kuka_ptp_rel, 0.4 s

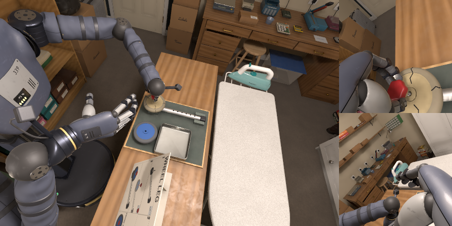R joints 40 27 -7 136 -113 76 -96, 439 -60 491, -2 96 -27, 100 4 7, 96, tips 15 -12 123, 21 106 124, 4 106 125, -13 107 122, -28 104 102. L joints 81 31 -100 84 70 -109 157, 537 250 128, 0 0 -100, 22 -98 0, 28, tips 14 -26 124, 24 -68 125, 6 -70 125, -10 -43 56, -22 -42 51. Torso joints 796. Camera 576 -346 888, 5 55 -83, 99 8 11

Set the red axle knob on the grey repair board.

R: PTP_REL {A1 0.05, A2 -0.01, A3 -0.03, A4 0.19, A5 -0.07, A6 0.08, A7 0.18}
L: PTP_REL {A1 1.62, A2 3.44, A3 -2.76, A4 8.54, A5 -7.30, A6 4.65, A7 -11.03}
L: GRIP(13.2)
